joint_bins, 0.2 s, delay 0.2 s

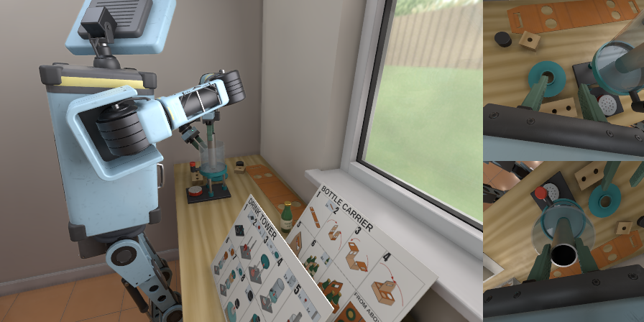R joints 108 -10 -100 76 -75 81 -63, 377 136 296, -1 0 -100, 55 83 0, 38. L joints 5 34 6 126 -125 84 -20, 395 292 185, 49 -42 -77, -64 -77 1, 51. Torso joints 521. Base. Camera -50 -870 641, 46 79 -40, 86 -51 -1

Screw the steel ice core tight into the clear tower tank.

134 126 120 126 138 122 205 64 127 128 128 127 128 128 127 119 129 128 128 128
